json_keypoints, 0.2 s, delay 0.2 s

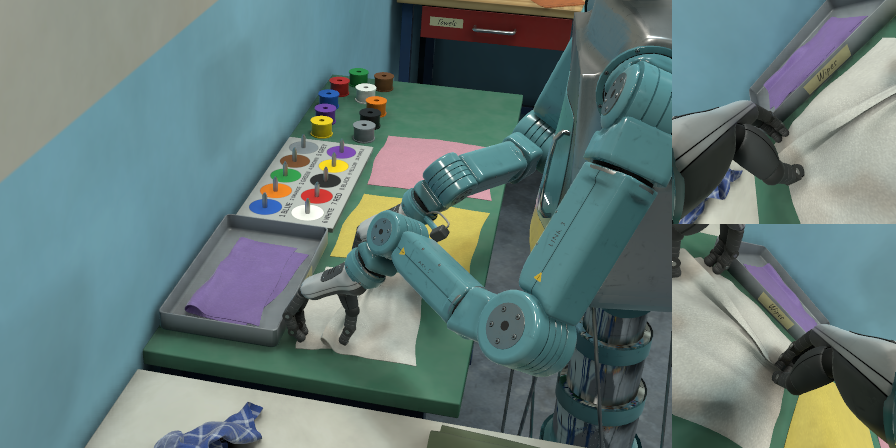R 396 -49 14, 3 -4 -100, 100 -5 3, 1, tips 16 42 122, 21 58 125, 4 57 125. L 450 141 15, 2 4 -100, -100 4 -2, 50, tips 15 -15 124, 21 -80 125, 4 -80 125. Base. Camera 229 1361 917, 15 -86 -49, -98 -18 2
{"right": {"points": [391.9, -44.3, 134.3, 385.6, -48.5, 14.1, 406.1, -49.6, 14.8], "thumb": [16.1, 42.1, 122.4], "index": [21.0, 57.9, 125.1], "middle": [3.7, 57.3, 124.6]}, "left": {"points": [448.2, 135.8, 134.7, 415.4, 142.0, 14.2, 485.3, 139.1, 15.4], "thumb": [14.7, -15.3, 123.9], "index": [21.1, -80.1, 125.1], "middle": [4.2, -80.4, 125.1]}, "base": [0.0, 0.0, 0.000]}

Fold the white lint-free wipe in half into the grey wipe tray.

{"right": {"points": [385.8, -43.7, 130.2, 367.1, -47.7, 9.8, 410.8, -49.9, 11.0], "thumb": [14.5, 24.6, 124.9], "index": [21.0, 65.8, 125.1], "middle": [3.7, 64.8, 125.3]}, "left": {"points": [443.1, 136.0, 130.6, 401.6, 142.6, 10.1, 488.7, 139.1, 11.4], "thumb": [17.1, -3.9, 124.7], "index": [21.1, -88.0, 125.1], "middle": [4.1, -84.8, 125.0]}, "base": [0.0, -0.2, 0.000]}
